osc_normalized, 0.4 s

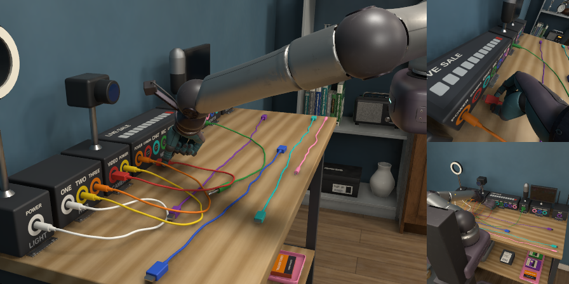R 631 119 823, 45 5 -89, 11 -99 0, 6, tips 14 31 124, 16 61 126, 6 44 69, -10 40 61, -21 40 56. Base. Camera 184 998 1196, 33 -89 -32, -94 -35 0

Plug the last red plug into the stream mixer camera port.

[-0.016, 0.011, 0.133, 0.000, 0.000, -0.044, 1.00, 0.000, 0.000, 0.000, 0.000, 0.008, 0.002, 0.001, 0.001, -0.026, 0.001, 0.003, -0.017, -0.003, 0.008, -0.014, 0.000, 0.000, 0.000]
